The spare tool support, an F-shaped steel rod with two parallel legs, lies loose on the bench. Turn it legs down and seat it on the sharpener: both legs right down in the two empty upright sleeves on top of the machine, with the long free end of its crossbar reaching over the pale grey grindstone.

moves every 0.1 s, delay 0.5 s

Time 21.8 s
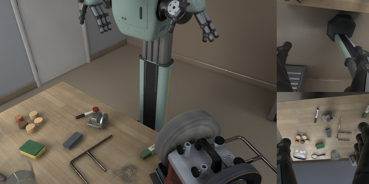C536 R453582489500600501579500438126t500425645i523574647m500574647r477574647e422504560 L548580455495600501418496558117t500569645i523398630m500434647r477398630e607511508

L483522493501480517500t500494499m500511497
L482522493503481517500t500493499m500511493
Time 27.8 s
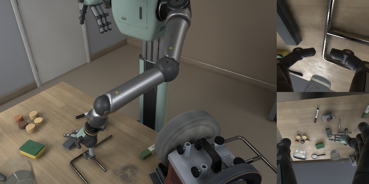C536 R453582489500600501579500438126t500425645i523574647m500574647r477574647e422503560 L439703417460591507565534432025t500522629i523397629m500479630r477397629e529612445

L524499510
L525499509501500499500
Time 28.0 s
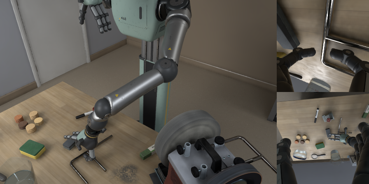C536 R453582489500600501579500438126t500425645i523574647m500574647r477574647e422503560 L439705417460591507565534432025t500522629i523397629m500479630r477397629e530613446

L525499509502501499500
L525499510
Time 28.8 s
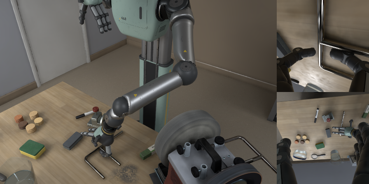C536 R453582489500600501579500438126t500425645i523574647m500574647r477574647e422503560 L460706425462592510565534432025t500522629i523397629m500479630r477397629e551615444

L505491501497500495500
L496486499495499492500t500500501
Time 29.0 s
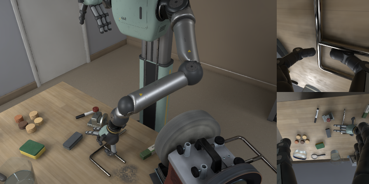C536 R453582489500600501579500438126t500425645i523574647m500574647r477574647e422503560 L465706427463592511565534432025t500522628i523397629m500479630r477397629e556614444

L492483498494498490500e474489492
R499500502 L491484501496496488500
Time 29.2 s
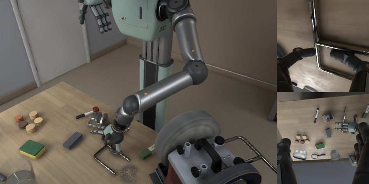C536 R453582489500600501579500438126t500425645i523574647m500574647r477574647e422503560 L469706428464592511565534432025t500522628i523397629m500479630r477397629e560614445

L493486504498495486500
L494488506499494486500e459488496
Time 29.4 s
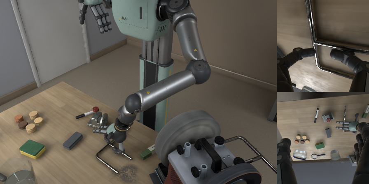C536 R453582489500600501579500438126t500425645i523574647m500574647r477574647e422503560 L470703428469595508567528431025t500523628i523397629m500479630r477397629e560613444

L495489506499494487500e460485497
L497491504499496489500e467486499
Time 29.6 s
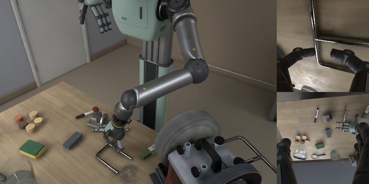C536 R453583489500600501579500438126t500425645i523574647m500574647r477574647e422503560 L468700427476597504570520432026t500523629i523397629m500479630r477397629e556610442

L498494503499497493500e476490500
hold
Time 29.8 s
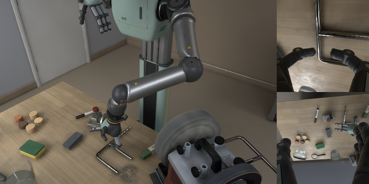C536 R453583489500600501579500438126t500425645i523574647m500574647r477574647e422504560 L467698428484599502574514434025t500523629i523397629m500479630r477397629e548608441

L500498502500500499500
hold
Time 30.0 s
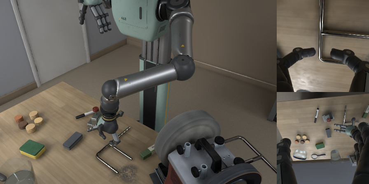C536 R453583489500600501579500438126t500425645i523574647m500574647r477574647e422504560 L466696428493600501578506437025t500523629i523397629m500479630r477397629e540605441

hold
L499504502
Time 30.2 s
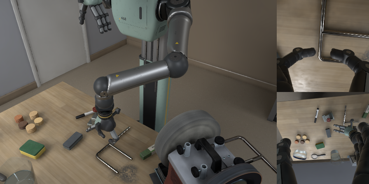C536 R453583489500600501579500438126t500425645i523574647m500574647r477574647e422503560 L466695429499600500579501439025t500523629i523397629m500479630r477397629e535603440

L498510503500501500500e493500501
L497517503500502500500e491500502
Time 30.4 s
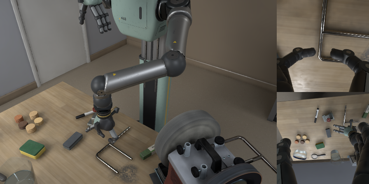C536 R453583489500600501579500438126t500425645i523574647m500574647r477574647e422504560 L466694429500600500579500439025t500523629i523397629m500479630r477397629e535602440

L497521502499503500500e490503503
L498520502e492509505
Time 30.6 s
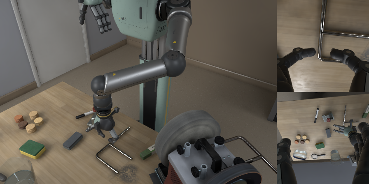C536 R453583489500600501579500438126t500425645i523574647m500574647r477574647e422504560 L466695429500600500579500439025t500523629i523397629m500479630r477397629e535602440

L500517501e495510505
L500512501e495506503
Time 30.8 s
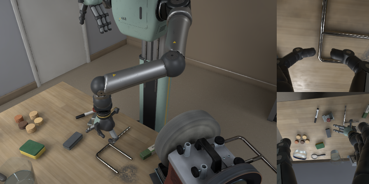C536 R453583489500600501579500438126t500425645i523574647m500574647r477574647e422504560 L466697429500600500579500439025t500523629i523397629m500479630r477397629e534603441

L501508502
L500504501
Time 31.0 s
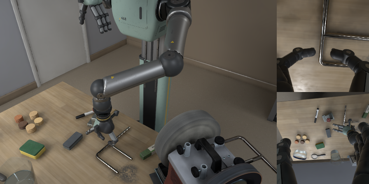C536 R453583489500600501579500438126t500425645i523574647m500574647r477574647e422504560 L465703429501600500577499437025t500523629i523397629m500479630r477397629e532603441

L500503501
hold
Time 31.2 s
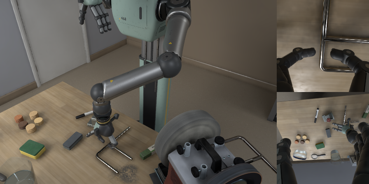C536 R453583489500600501579500438126t500425645i523574647m500574647r477574647e422503560 L465706429500600500578500437025t500523629i523397629m500479630r477397629e531605442

hold
L500501502
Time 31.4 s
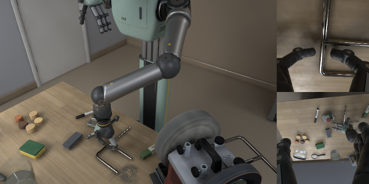C536 R453583489500600501579500438126t500425645i523574647m500574647r477574647e422504560 L465708429500600500577500437025t500523629i523397629m500479630r477397629e530606443

L500502502t500499500
hold
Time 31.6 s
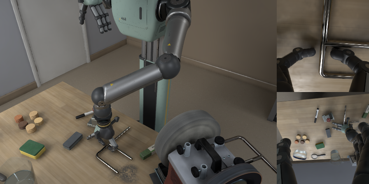C536 R453583489500600501579500438126t500425645i523574647m500574647r477574647e422504560 L465709429500600500577500437025t500523629i523397629m500479630r477397629e530606443

Lm500500501
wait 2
Lt500497501m500503501
Lt500496501m500504501
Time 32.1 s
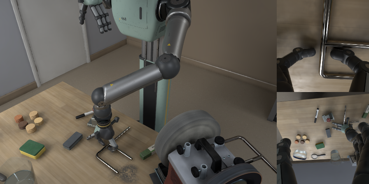C536 R453583489500600501579500438126t500425645i523574647m500574647r477574647e422504560 L465709429500600499577499437025t500522629i523397629m500480630r477397629e530607443

Lt500496500
Lt500496500m500505500
Lm500505500
Lt500497500
Lt500497501m500504501
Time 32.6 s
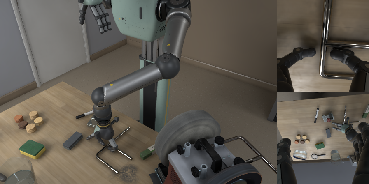C536 R453583489500600501579500438126t500425645i523574647m500574647r477574647e422504560 L465709429500600499577500437022t500521629i523397629m500481630r477397629e530607443

Lt500497501m500504501
Lt500497501m500504501
